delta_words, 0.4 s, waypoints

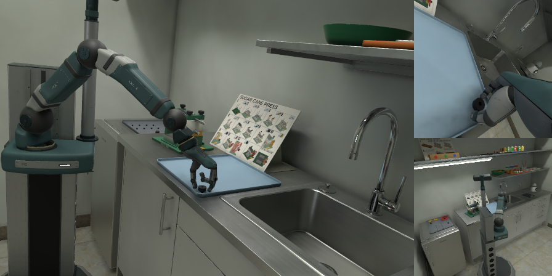R 39 437 1055, 1 100 0, 96 -1 -29, 20, tips 15 22 124, 15 72 126, 6 43 74. Base. Camera 1371, 3 25 97, 99 -12 0

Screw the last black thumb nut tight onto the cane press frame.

R down 2 tipaway 0 close 2t500503500i500497500m500500500 B500500500
